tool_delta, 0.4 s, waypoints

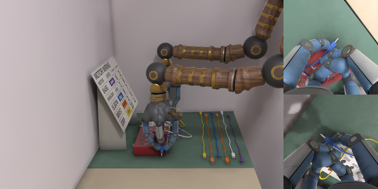R 96 544 1816, -1 100 0, -12 0 -99, 0, tips 0 17 151, 15 1 179, 0 -24 111, -12 2 177. L 41 553 1339, 1 100 0, -13 0 -99, 0, tips 0 -17 150, 16 0 180, 0 24 111, -11 0 177. Base. Camera 600, -2 25 97, 100 6 0

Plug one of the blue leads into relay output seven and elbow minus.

R503497514500501500500t500503496i493500497m500498502r503498499 L500503506500500500501t500497497i493500496m500502501r507499497 B500500500
